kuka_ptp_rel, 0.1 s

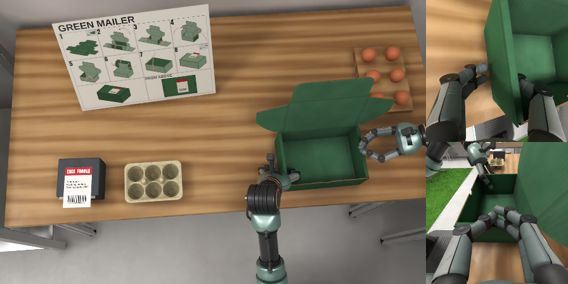R joints 43 10 61 76 -101 9, 614 -112 113, -2 92 -40, 100 3 2, 0, tips 0 -7 145, 12 2 146, -12 1 145. L joints 20 -8 104 14 -96 90, 589 114 47, 44 -37 -82, -19 -93 32, 32, tips 0 25 145, 12 -24 146, -12 -24 146. Torso joints 621. Base. Camera 316 343 1322, 29 -3 -96, -11 -99 0

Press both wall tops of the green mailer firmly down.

R: PTP_REL {A1 0.04, A2 0.00, A3 -0.08, A4 -0.01, A5 0.00, A6 -0.03}
L: PTP_REL {A1 0.03, A2 0.00, A3 -0.05, A4 -0.01, A5 0.00, A6 0.00}
